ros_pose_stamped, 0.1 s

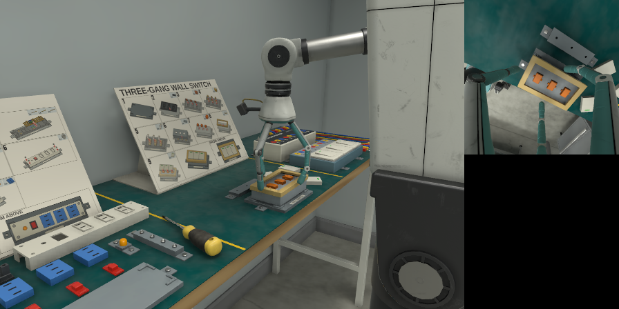R 391 -390 60, 0 0 -100, -1 -100 0, 109, tips 0 -60 199, 53 31 199, -53 31 199. Base. Camera -28 354 359, 57 -77 -27, -80 -59 1
pose: {position: {x: 0.3908, y: -0.3896, z: 0.0600}, orientation: {x: -1.000, y: 0.005, z: 0.000, w: 0.000}}
gripper: {position: 0.1089}
thumb: {thumb_x: 0.0000, thumb_y: -0.0605, thumb_z: 0.1992}
index: {index_x: 0.0530, index_y: 0.0308, index_z: 0.1991}
middle: {middle_x: -0.0525, middle_y: 0.0306, middle_z: 0.1994}
base: {forward: 0.0000, left: 0.0000, turn_left: 0.000}

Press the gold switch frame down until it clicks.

pose: {position: {x: 0.3904, y: -0.3892, z: 0.0615}, orientation: {x: -1.000, y: 0.005, z: 0.001, w: 0.000}}
gripper: {position: 0.1086}
thumb: {thumb_x: 0.0000, thumb_y: -0.0607, thumb_z: 0.1992}
index: {index_x: 0.0526, index_y: 0.0307, index_z: 0.1991}
middle: {middle_x: -0.0523, middle_y: 0.0303, middle_z: 0.1994}
base: {forward: 0.0000, left: -0.0001, turn_left: 0.000}
